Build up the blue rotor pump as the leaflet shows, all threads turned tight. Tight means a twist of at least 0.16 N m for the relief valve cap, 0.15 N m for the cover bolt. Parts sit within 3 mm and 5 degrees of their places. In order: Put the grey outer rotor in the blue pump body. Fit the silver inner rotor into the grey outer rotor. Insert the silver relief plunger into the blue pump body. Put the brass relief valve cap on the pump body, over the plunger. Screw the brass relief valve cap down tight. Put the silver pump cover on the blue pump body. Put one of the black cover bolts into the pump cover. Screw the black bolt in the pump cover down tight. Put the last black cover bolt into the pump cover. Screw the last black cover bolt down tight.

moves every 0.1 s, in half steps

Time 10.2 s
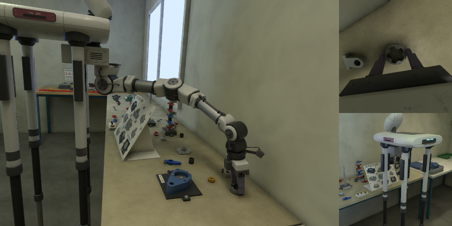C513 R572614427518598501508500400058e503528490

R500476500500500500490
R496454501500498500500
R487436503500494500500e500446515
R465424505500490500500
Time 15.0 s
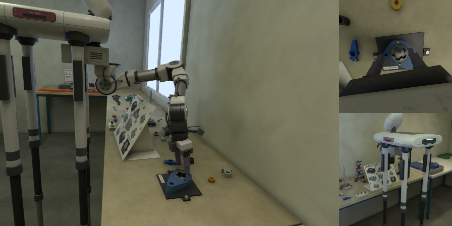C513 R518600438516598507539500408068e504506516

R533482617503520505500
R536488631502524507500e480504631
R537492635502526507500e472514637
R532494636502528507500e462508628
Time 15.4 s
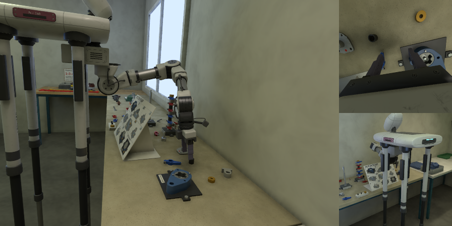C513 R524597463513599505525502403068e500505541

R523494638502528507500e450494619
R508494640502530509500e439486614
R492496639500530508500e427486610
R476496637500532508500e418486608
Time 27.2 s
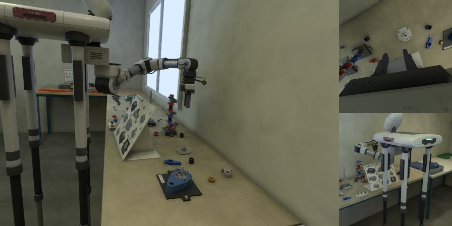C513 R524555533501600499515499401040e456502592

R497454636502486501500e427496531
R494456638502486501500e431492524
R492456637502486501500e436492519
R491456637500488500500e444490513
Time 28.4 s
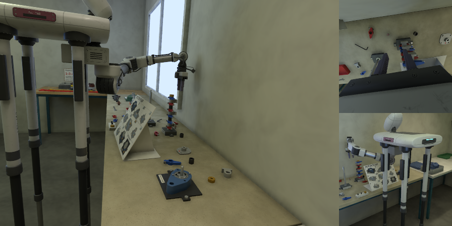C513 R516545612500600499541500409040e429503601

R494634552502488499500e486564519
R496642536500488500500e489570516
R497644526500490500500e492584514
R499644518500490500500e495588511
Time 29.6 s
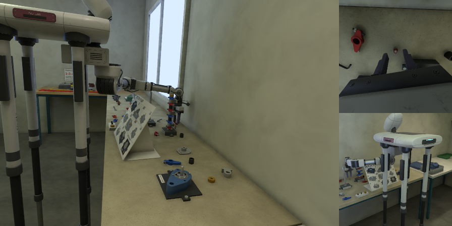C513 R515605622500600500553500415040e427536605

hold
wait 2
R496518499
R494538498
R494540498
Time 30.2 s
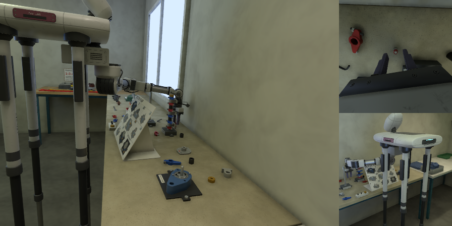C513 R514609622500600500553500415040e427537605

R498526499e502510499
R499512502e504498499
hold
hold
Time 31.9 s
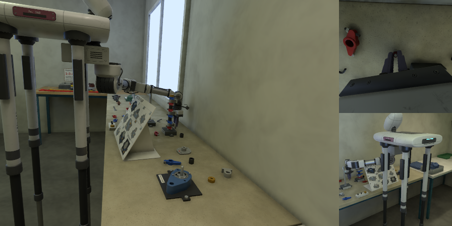C513 R514612622500600500553500415012e427538605

hold
R500498500500500500495
R501480498
R501458498
R500428500
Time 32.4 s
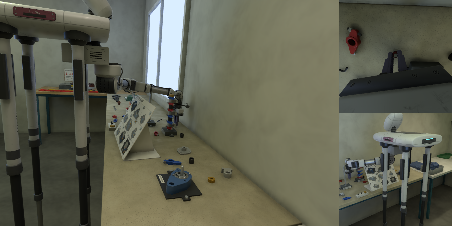C513 R514608621500600500553500415012e427537605

R498406499
R501382496
R504364493e502424499
R508356488e505420495
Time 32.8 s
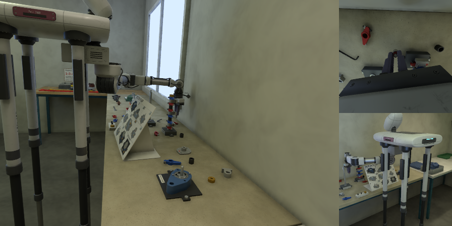C513 R514586621500600500553500415012e426526606

R509354482e513420491
R511356476e518426488
R515360469e519432485
R524370451e530436482
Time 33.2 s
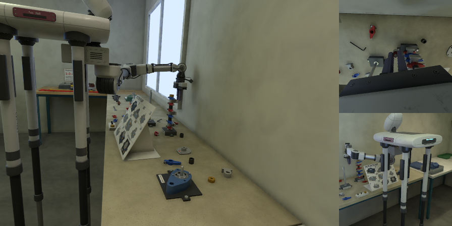C513 R517557617500600501553500415012e429511603

R534384433e539440478
R537418405e539450478
R534454381e534470483
R518482364e520482489
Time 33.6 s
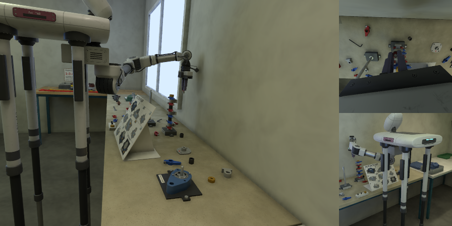C513 R523540599500600501553501415012e436501599

R500492359e513484491
R488496357e511482491
R485498354e518482488
R483498354e525482486
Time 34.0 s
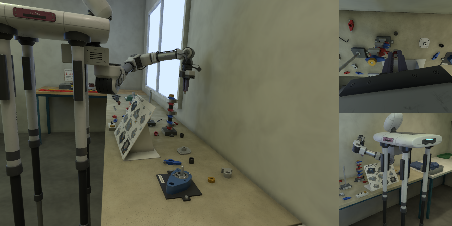C513 R523538571500600501553501415012e439497597

R483498356e532478482
R483498356e540474476
R481496355e550478470
R481498355e568502472
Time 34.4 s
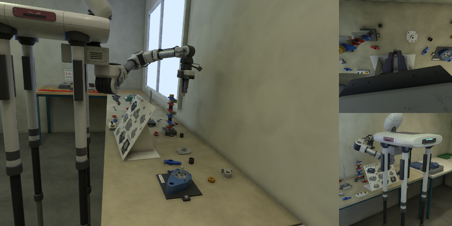C513 R519538542500600501553501415012e447492593

R481496355
R481498355e583500457
R480496357e587502448
R482496366
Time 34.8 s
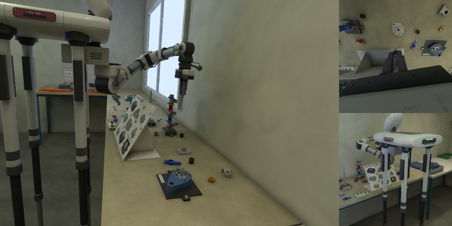C513 R515537513500600501553500415012e463493584

R485498384e575500440
R487498413e563514453
R492498442e547518466
R497498472
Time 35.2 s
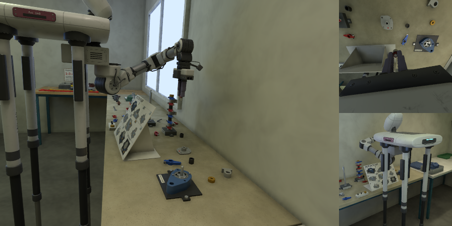C513 R513537494500600500553500415012e476494574

R499500489
hold
hold
hold
B497498501
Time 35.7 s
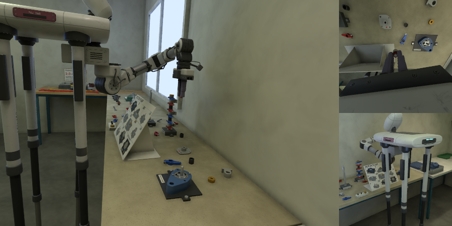C513 R513537493500600500553500415012e477494573

B491493504
B481486509
B470478515
B460471520
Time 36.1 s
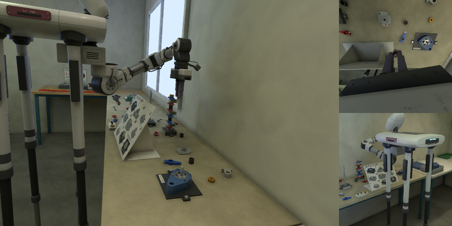C513 R509537490500600500555500416012e471494569

B453465523
B448461525
B445458527
B444457528
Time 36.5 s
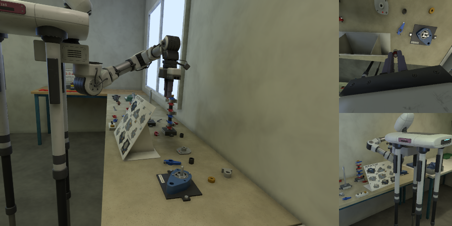C513 R495537479500600500560500420012e452494556

B445458528
B448460526
B453464523
B460470520
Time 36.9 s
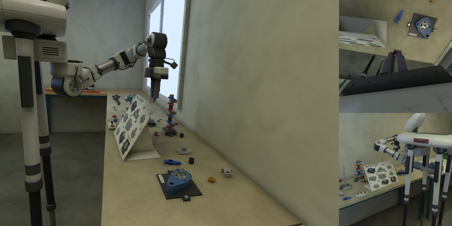C513 R481537466500600500566500425012e433494540

B469477516
B479484511
B489492505
hold
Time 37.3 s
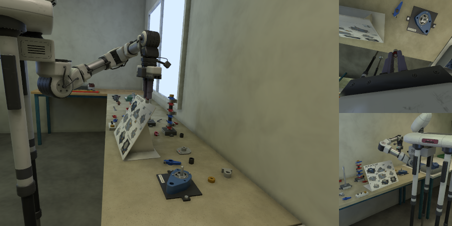C513 R476537460500600500569500427012e425494532

hold
hold
hold
hold
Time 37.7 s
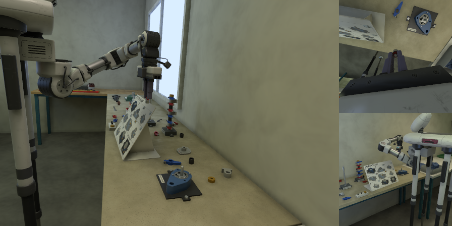C513 R476537460500600500568500427012e425494532

hold
hold
R504516484
R508534466
R517560441
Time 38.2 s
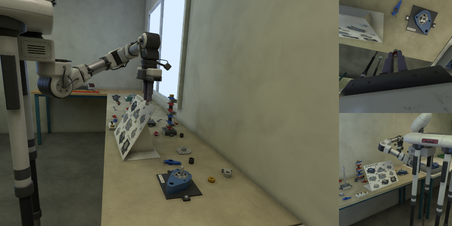C513 R476540457500600500568500427012e427495531

R522578426
R524592409
R529596405e575528437
R538600407e576536431
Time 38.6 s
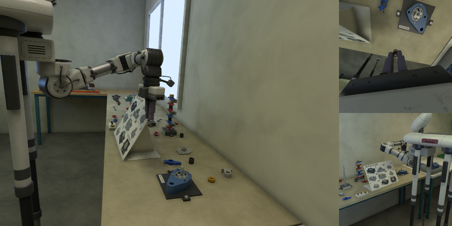C513 R481557441500600501568501427012e441500520

R552600416e572546429
R566602428e565552430
R578602439e559558429
R584602446e552560430
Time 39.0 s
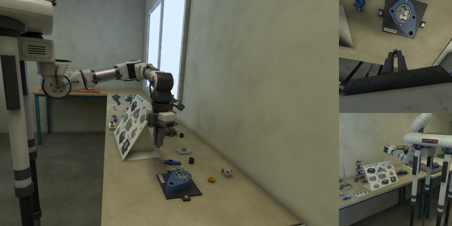C513 R493577426499600500568501427012e455510506

R580600449e544560431
R563590460
R543576473
R524552488
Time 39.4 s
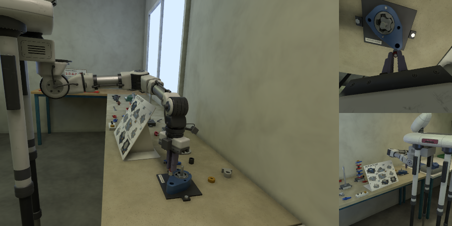C513 R506595417499600500568501427012e462521494

R510530498
R502512501
R500504500
hold
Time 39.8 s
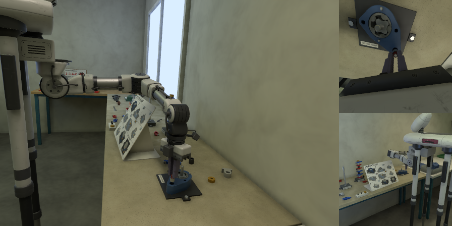C513 R507600417500600500568500427012e462524493

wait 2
R500502500
R497506501
R497510501
R499512502
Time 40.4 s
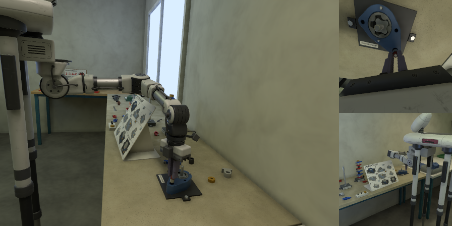C513 R507601417500600500568500427012e462525493

R500512500
R500512500
R500512500
R500512500
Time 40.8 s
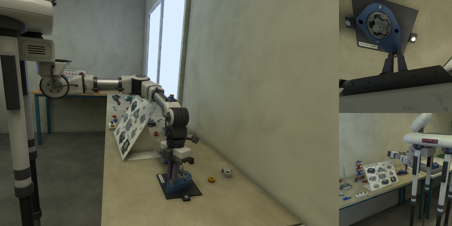C513 R507603417500600500568500427012e463526493

R500514500e500504500
R500512500e501502498
R500512500e501502498
R500512500e500506500
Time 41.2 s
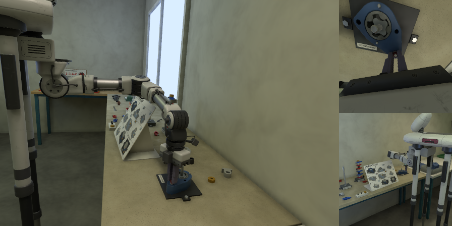C513 R507605417500600500568500427012e463527493

R500510500e499504502
hold
hold
hold
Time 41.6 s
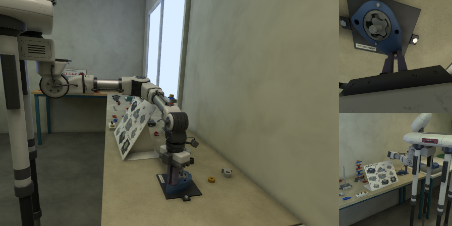C513 R506607417500600500568500427012e463527493

R500500500500500500536
hold
hold
hold
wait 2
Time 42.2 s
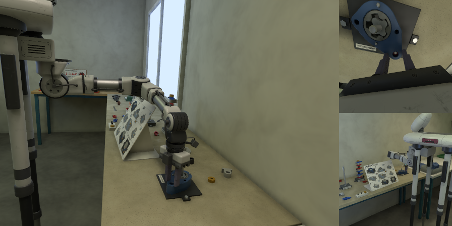C513 R507607417500600500568500427035e463527493

hold
hold
R500496500
R500480500
R499458502500498500500
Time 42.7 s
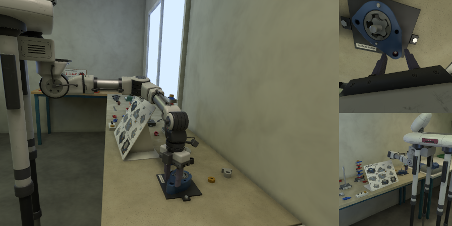C513 R506605417500600500568500427048e463527493

R493430505500494500500e493462514
R483410511500490500500e487444520
R461398527500488500500e475438544
R436398546500486500500e463438564
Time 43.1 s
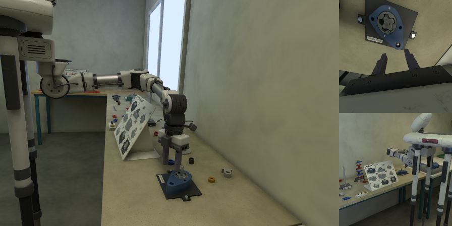C513 R503589420500600500572500431048e460517497

R413418565499484502500e447444585
R397444578499482502500e435450592
R389470585501480503500
R388486591502480501500
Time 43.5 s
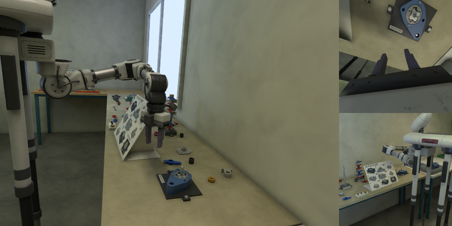C513 R484576434500600499580499440048e448507516

R396496602502478501500e406486600
R407500612499478502500e388486600
R419500620499478502500e375492596
R423502625499476502500e360498590
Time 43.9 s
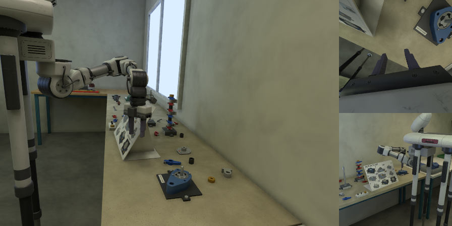C513 R465575455501600500588499452048e426504535

R428500627501476503500e349502580
R430500628501476503500e338506568
R434500630501476503500e330510552
R435500631500476500500e323512535
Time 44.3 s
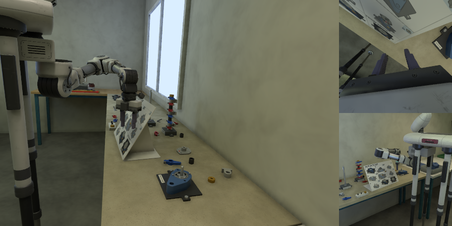C513 R451575480500600500595500468048e394506549

R437500632500476500500e323514517
R437500632500476500500e333516498
R440500631501476503500e344520488
R442500632502476501500e361516474
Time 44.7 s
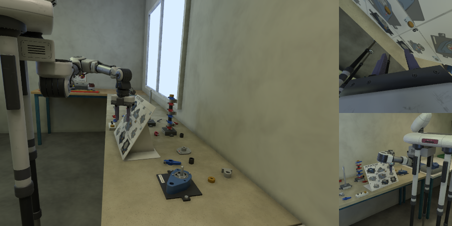C513 R438575506500600499599500484048e360509550

R442500632502476501500e373512467
R441500634500478500500e389512462
R443498635500478500500
R445498634502478501500
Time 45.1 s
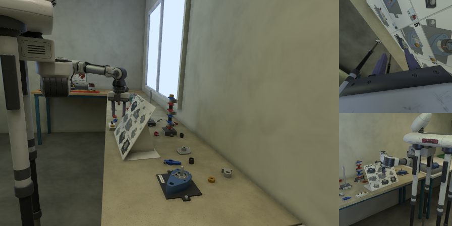C513 R426575533501600499600499499048e337512543

R446500632502478501500e445510472
R445500634502478501500e460506477
R445504634502478501500e472508484
R447510635502480501500e484512492
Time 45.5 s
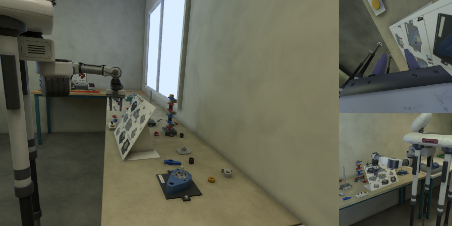C513 R415575559500600499599500515048e328514538

R450526629500482500500e494518499
R451546623500482500500
R459576603502482501500
R470600581502484501500
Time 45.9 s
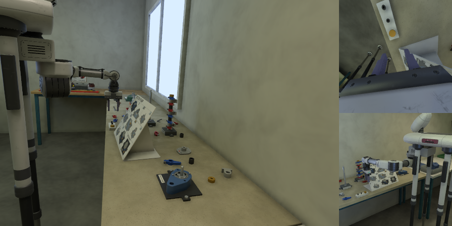C513 R405584583500600499596500527048e327520539

R484604548502488501500e509548509
R495590522503492499500
R502560505
R504532502
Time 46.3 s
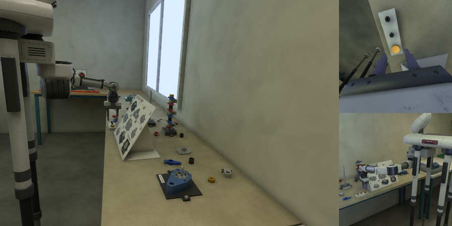C513 R402601589500600499594500533048e328529540

R502514501
R503506499
hold
hold
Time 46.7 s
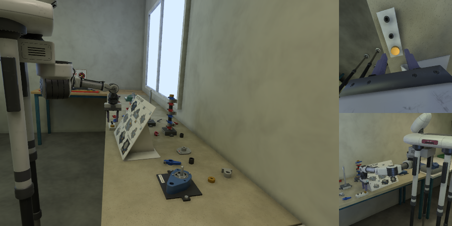C513 R403603589500600500594500533048e329530540

hold
R499510497
R500520496
R500528496
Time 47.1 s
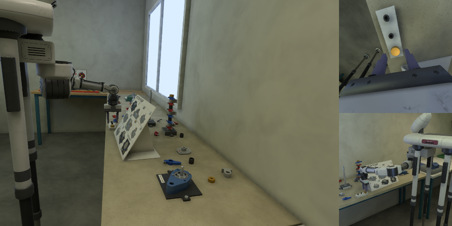C513 R403606589500600500594500533048e328532540

R501530498499500502500
R498528499
R500522500
hold
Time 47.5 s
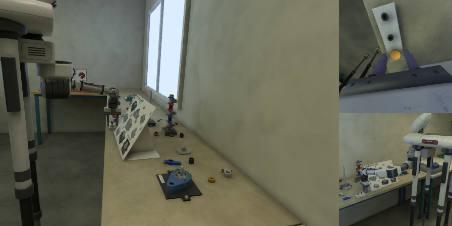C513 R403611589500600499594501533048e329534541

R500504500
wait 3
R500500500500500500460
R500500500500500500460
R500500500500500500460
hold
hold
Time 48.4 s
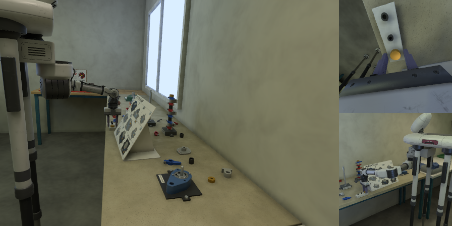C513 R403611589500600499594501533043e329535541

R500500500500500500464
hold
hold
R500490500
R500472500
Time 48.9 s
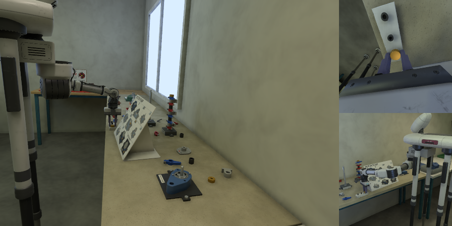C513 R403611589500600499594501533027e329535541

R502446496
R505424491
R512408472500504500500e494446495
R524398445500506500500e493436492
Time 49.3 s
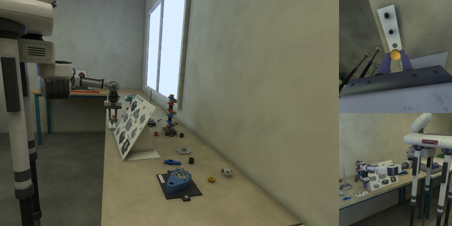C513 R404597587500600500595500532027e328528540

R537406414500506500500e494440490
R547428389500506500500e497454492
R552454376500506500500e504470497
R555474371498508499500e515478505
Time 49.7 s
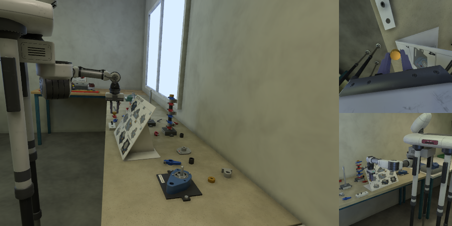C513 R412582567500600501596500528027e327518538

R557486367498508499500e525484513
R559492366498508499500e539486520
R560494365498508499500e552486526
R559494366498508499500e565484531
